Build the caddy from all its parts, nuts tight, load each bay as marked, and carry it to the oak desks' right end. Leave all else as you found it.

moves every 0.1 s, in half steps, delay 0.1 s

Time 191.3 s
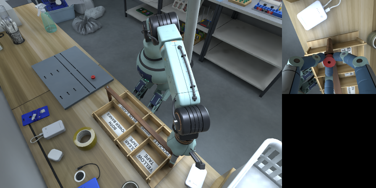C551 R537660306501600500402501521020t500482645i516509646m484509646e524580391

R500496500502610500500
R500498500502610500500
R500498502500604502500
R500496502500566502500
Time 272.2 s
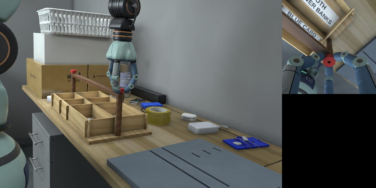C511 R489533460499600500570501429020t500481645i516509646m485508645e443413414

Rt500515492i478488486m520490488
Rt500517491i475486483m522488486
Rt500520489i472485480m525487483
Rt500521488i471483478m527485481
Rm527486481
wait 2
R500498502500512500500
R500498502500526500500
R500498500500536500500
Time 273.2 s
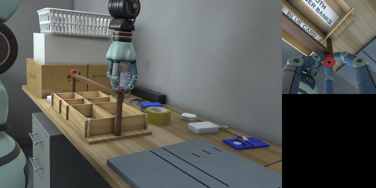C511 R489533460499600500566500425019t500482645i516508645m486509645e443413414

R500498500500538500500
R500498500500538500500t500518490i472489482m521485485
R500498500500536500500t500514493i476493486m515486489
R500498500500526500500i475494486m515484489
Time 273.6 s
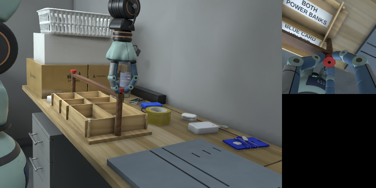C511 R489533461499600500540500408019t500483644i518505645m488512645e443412414

R500498500500512500500t500516492i472494484m517482487
Rt500519490i469493481m520480484
Rt500521488i466492478m522478481
Ri466493478m522477481
hold
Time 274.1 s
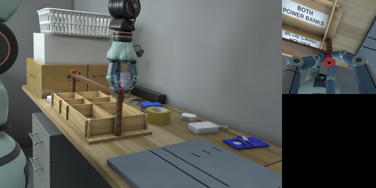C511 R489533461499600500536500407019t500483644i517504645m488512645e443413414

Ri466494478m521476481
R498496498
Rt501520488i465495478m521475481
hold
R500496500t501520488i465496478
Rt501520489m521474480
R500496500500504500500
R500496500500516500500t501520488i465497478m521473479
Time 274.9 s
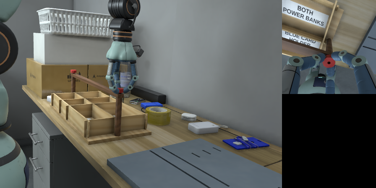C511 R489533460499600500536500407018t500483644i516505645m486512645e443412414

R500496500500522500500
hold
R500496500500506500500t501520489i465499479m521471479
hold
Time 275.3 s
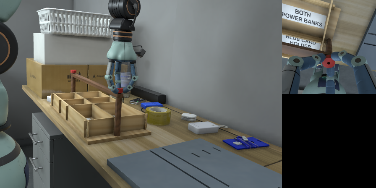C511 R489533460499600500527500404018t500483644i515504645m486512645e443413414

Rt501520489i465501479m520470479
R500496500500500498500t501513493i476495486m516479487
R500496500502490500500t500503499i494500498m504495498
R500496500502478500500t500498500i501501500m499501500
R500496500500468500500t500497500i503502500m497501500
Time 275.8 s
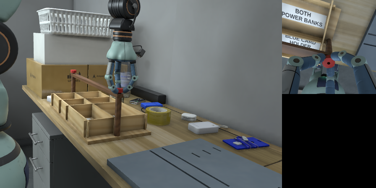C511 R489532460499600500533501405020t500482645i516504645m485513646e443412414

R500498500500464500500t500494500i507505500m494503500
R500500500500468500500t500478501i520514501m481509500
R500500500500476500500t500468501i527519501m472513500
R500500500500488500500t500462501i532522501m467516500
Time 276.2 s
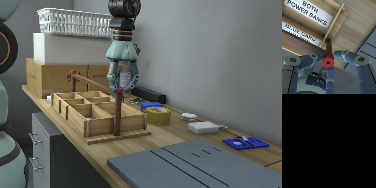C511 R489532461499600500554501416048t500467646i528513646m473518646e443412414

R500494500t500471501i526517500m473514500
R500480498
R505470503
R523468515i503502500
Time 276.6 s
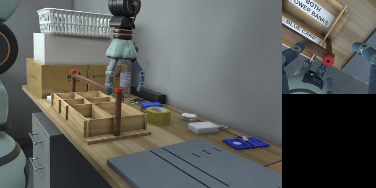C511 R489529460499600500557501418116t500433647i557532647m443534647e441412412

R543474529m499500500
R566484542
R581492552
R591494558
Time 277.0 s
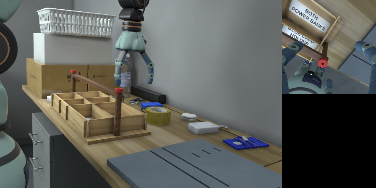C511 R500524467499600500557501418120t500432647i559534647m441534647e449415419

R593494560
R593494560
R589494564502502498500
R581496574
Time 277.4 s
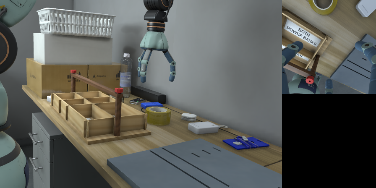C511 R520523481498600500557501418120t500432647i559534647m441534647e462426430

R565498587500504498500
R540498599500506498500
R516506601502506498500
R490528587502506498500
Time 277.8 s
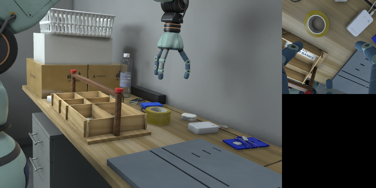C511 R532523500499600499554500416120t500432647i559534647m441534647e471440443

R476554565502506498500
R480580538502504498500
R489596520502504498500
R494596511
